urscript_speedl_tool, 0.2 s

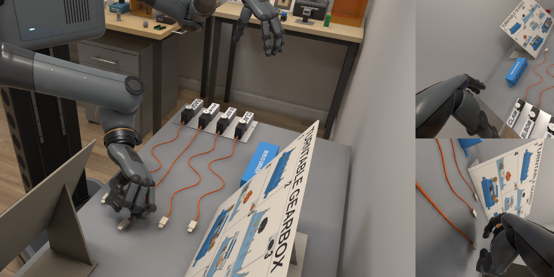R -124 534 520, -28 77 -58, 80 -15 -58, 11, tips 17 27 108, 26 66 109, 6 44 75, -13 40 67. L 148 320 961, 0 100 0, -71 0 71, 96, tips 17 13 122, 29 -106 123, 6 -107 125, -18 -107 121. Base. Camera 564, 4 55 84, 100 -8 0

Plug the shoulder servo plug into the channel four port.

speedl(in_tool([0.003, 0.002, 0.003, 0.00, 0.00, 0.00]), a=5) # right
rq_move(224) # right
set_thumb([0.000, 0.000, 0.000]) # right
set_index([0.000, 0.000, 0.000]) # right
set_middle([0.000, 0.000, 0.000]) # right
set_ring([0.000, 0.000, 0.000]) # right
speedl(in_tool([0.000, 0.000, 0.000, 0.00, 0.00, 0.00]), a=5) # left
rq_move(0) # left
set_thumb([0.000, 0.000, 0.000]) # left
set_index([0.000, 0.000, 0.000]) # left
set_middle([0.000, 0.000, 0.000]) # left
set_ring([0.000, 0.000, 0.000]) # left
set_base([0.000, 0.000, 0.00])
